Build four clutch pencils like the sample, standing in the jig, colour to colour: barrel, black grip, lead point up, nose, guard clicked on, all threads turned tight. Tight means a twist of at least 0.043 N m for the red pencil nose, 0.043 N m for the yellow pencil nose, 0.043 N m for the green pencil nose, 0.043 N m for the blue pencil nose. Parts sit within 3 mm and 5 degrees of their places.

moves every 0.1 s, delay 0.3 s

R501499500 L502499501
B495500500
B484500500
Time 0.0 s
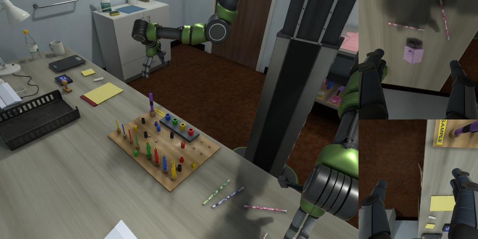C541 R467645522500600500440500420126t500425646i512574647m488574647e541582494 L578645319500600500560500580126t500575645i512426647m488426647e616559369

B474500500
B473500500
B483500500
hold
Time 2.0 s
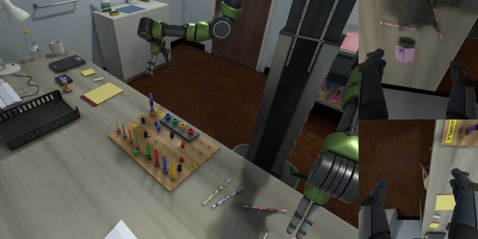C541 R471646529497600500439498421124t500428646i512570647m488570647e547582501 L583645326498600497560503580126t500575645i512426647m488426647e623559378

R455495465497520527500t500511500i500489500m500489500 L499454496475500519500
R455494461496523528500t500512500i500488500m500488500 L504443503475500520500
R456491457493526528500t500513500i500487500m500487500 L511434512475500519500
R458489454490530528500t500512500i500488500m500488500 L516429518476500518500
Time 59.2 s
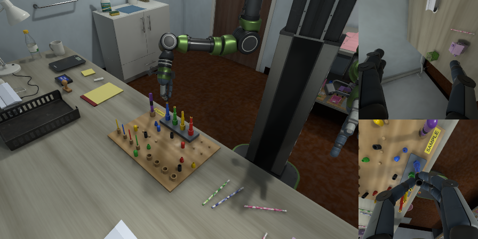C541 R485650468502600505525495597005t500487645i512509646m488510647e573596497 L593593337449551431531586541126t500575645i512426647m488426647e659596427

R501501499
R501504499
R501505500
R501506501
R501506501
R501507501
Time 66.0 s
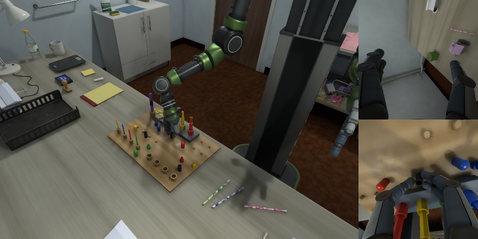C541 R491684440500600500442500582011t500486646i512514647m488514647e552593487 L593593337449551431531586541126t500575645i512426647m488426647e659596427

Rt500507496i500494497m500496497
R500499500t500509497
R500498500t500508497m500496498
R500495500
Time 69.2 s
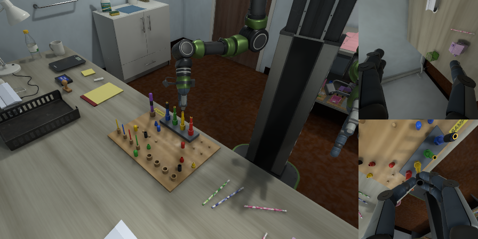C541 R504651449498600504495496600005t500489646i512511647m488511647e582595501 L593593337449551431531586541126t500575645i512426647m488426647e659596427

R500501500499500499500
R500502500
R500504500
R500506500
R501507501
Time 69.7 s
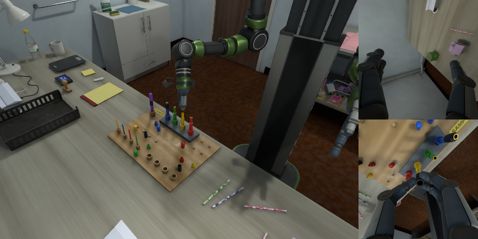C541 R504651449499600504495496600005t500489646i512511647m488511647e582595500 L593593337449551431531586541126t500575645i512426647m488426647e659596427

R501506501
R501506501
R501506500
R501507500
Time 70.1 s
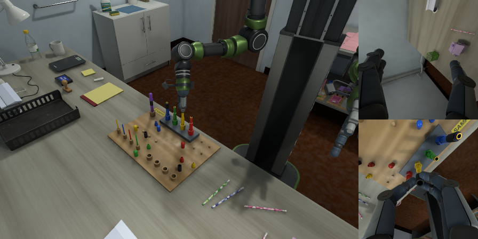C541 R504653449499600504495496600005t500489646i512511647m488511647e581595500 L593593337449551431531586541126t500575645i512426647m488426647e659596427

R501507501
R500506501
R500506501
R500506500
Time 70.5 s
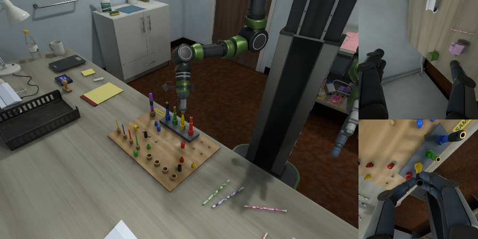C541 R504655449499600504495496600005t500489646i512511647m488511647e581595500 L593593337449551431531586541126t500575645i512426647m488426647e659596427

R501507500
R501506500
R501506501
R501506501
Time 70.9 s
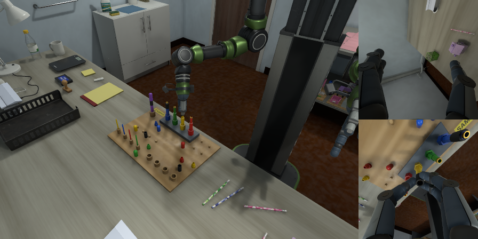C541 R504658449499600504495496600005t500489646i512511647m488511647e581595500 L593593337449551431531586541126t500575645i512426647m488426647e659596427

R501507501
R501507501
R501505500
hold
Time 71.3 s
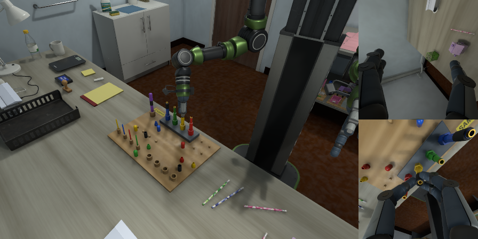C541 R504660449499600504495496600005t500489646i512511647m488511647e581595500 L593593337449551431531586541126t500575645i512426647m488426647e659596427

hold
hold
hold
R500500501
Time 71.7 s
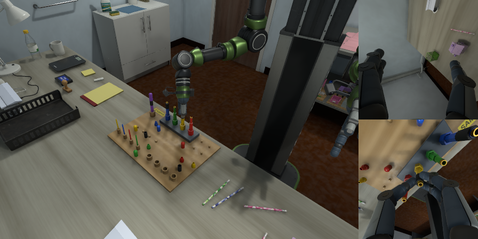C541 R504662449499600504495496600005t500489646i512511647m488511647e581595500 L593593337449551431531586541126t500575645i512426647m488426647e659596427

R500501502
hold
hold
R500501501
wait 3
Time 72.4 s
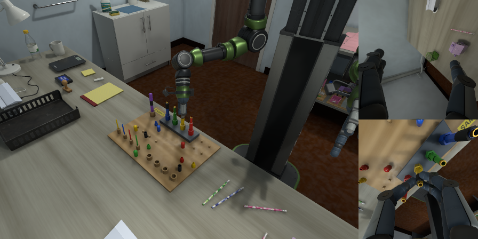C541 R504662449499600504495496600005t500489646i512511647m488511647e581595500 L593593337449551431531586541126t500575645i512426647m488426647e659596427

hold
R501501501500499500500t500506498
Rt500502499i500498499m500498499
Rt500499500i500501500m500501500
Rt500498500i500502500m500502500
Rt500497500i500503500m500503500
Rt500496500i500504500m500504500
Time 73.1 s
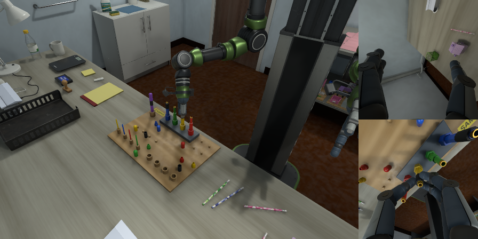C541 R504662449499600504494496600006t500488646i512511647m488511647e581595500 L593593337449551431531586541126t500575645i512426647m488426647e659596427

Rt500493500i500508500m500508500
Ri500506500m500506500
hold
R501498500i500501500
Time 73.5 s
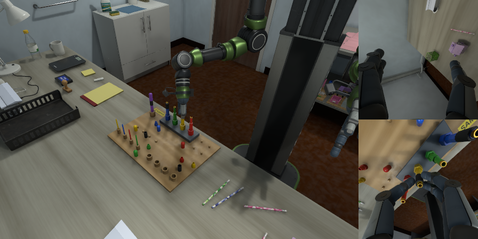C541 R504662449499600504494496600013t500484646i512515647m488514647e581595500 L593593337449551431531586541126t500575645i512426647m488426647e659596427

hold
hold
hold
R501488501
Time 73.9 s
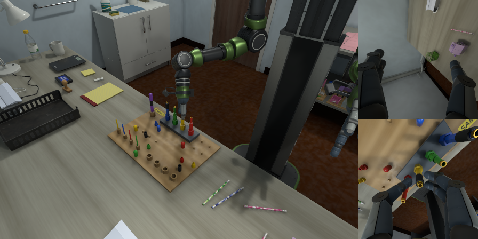C541 R504662449499600504494496600023t500479646i512520647m488520647e581595500 L593592337449551431531586541126t500575645i512426647m488426647e659596427

R501477500
R501472497
R500477491
R499488476499501499500
R497498460t500501500i500499500m500499500
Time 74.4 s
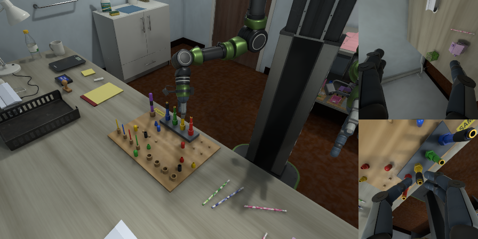C541 R504659449499600504494496600023t500479646i512520647m488520647e581595500 L593593337449551431531586541126t500575645i512426647m488426647e659596427

R497508445499502499500
R496513436499502500500
R497517433498503500500
R497519433498503500500
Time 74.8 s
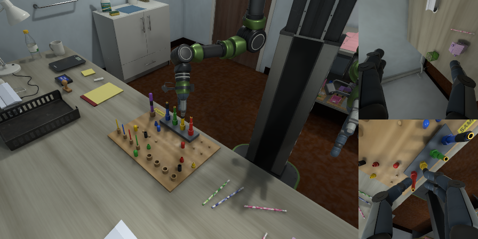C541 R503654442500600503495497600023t500479646i512520647m488520647e578596499 L593592337449551431531586541126t500575645i512426647m488426647e659596427

R498522434497503500500
R497525436
R497530440498502501500
R497533445498502500500
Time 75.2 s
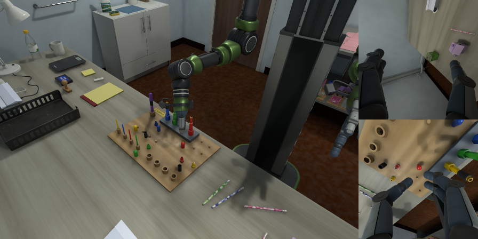C541 R502659420501600502498498600021t500480646i512519647m488519647e567595491 L593593337449551431531586541126t500575645i512426647m488426647e659596427

R498533459498502500500
R499528475
R500519490
hold
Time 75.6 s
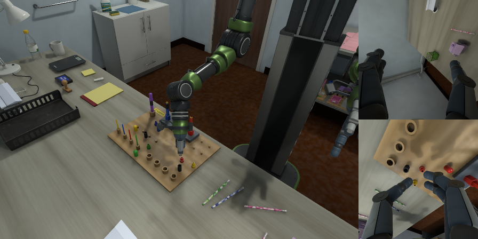C541 R501669399501600501500499600021t500480646i512519647m488519647e557592478 L593593337449551431531586541126t500575645i512426647m488426647e659596427

hold
hold
hold
R499503500500501501500
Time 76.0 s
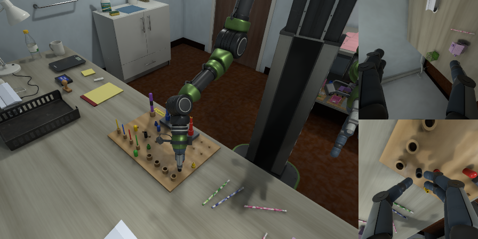C541 R501677392501600500501500600021t500480646i512519647m488519647e552590471 L593593337449551431531586541126t500575645i512426647m488426647e659596427

R498507500
R498514500
R499517501
R500516501
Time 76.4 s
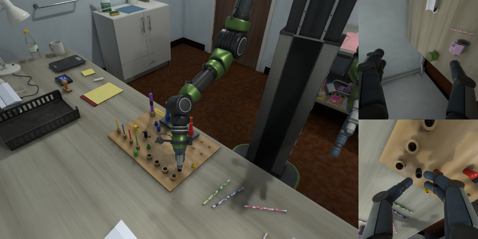C541 R501677392501600500501500600021t500480646i512519647m488519647e552590471 L593593337449551431531586541126t500575645i512426647m488426647e659596427

R501512501
hold
hold
hold
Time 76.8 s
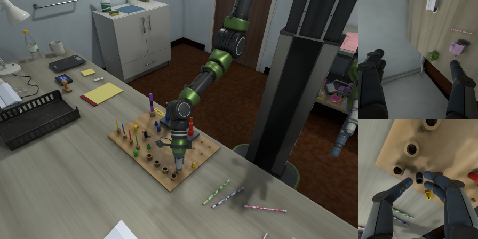C541 R500683392500600500502500600021t500480646i512519647m488519647e550588469 L593593337449551431531586541126t500575645i512426647m488426647e659596427

Rt500505500i500495500m500495500
hold
Rt500506500i500494500m500494500
Rt500506500i500494500m500494500
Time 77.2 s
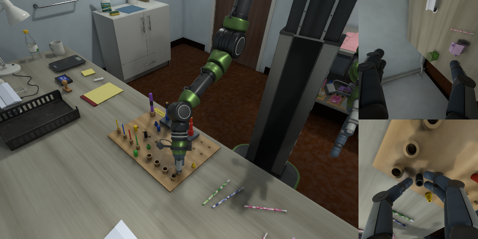C541 R500684392500600500502500600021t500480646i512519647m488519647e550588468 L593593337449551431531586541126t500575645i512426647m488426647e659596427

Rt500506500i500494500m500494500
Rt500501500i500494500m500499500
Rt500502499i500498499m500497499
Rt500506497i500497498m500495498
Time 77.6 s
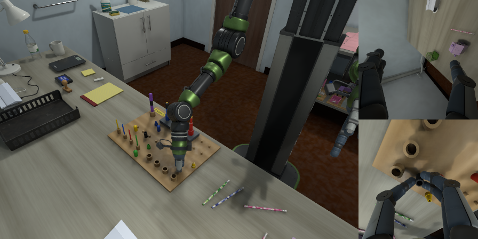C541 R500684392500600500502500600008t500487646i512512647m488513647e550588468 L593593337449551431531586541126t500575645i512426647m488426647e659596427

Rt500509496i500496497m500493497
R500498501
R500496501
R501491501
